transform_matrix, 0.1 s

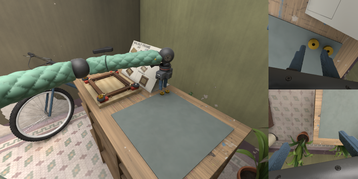R 677 -419 483, 0 0 -100, 0 100 0, 110. L 950 -5 69, -1 0 -100, 99 -14 -1, 34. Base. Camera 284 -330 519, 64 55 -54, 64 -77 -3
right matrix: -1.000 0.000 -0.001 0.677 0.000 1.000 0.001 -0.419 0.001 0.001 -1.000 0.483; gripper: 0.110
left matrix: 0.136 0.991 -0.006 0.950 0.991 -0.136 -0.001 -0.005 -0.002 -0.005 -1.000 0.069; gripper: 0.034
base: 0.000 0.000 0.000

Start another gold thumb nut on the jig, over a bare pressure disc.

right matrix: -1.000 0.000 -0.002 0.677 0.000 1.000 0.000 -0.419 0.002 0.000 -1.000 0.482
left matrix: 0.136 0.991 -0.006 0.951 0.991 -0.136 0.000 -0.005 -0.001 -0.006 -1.000 0.065
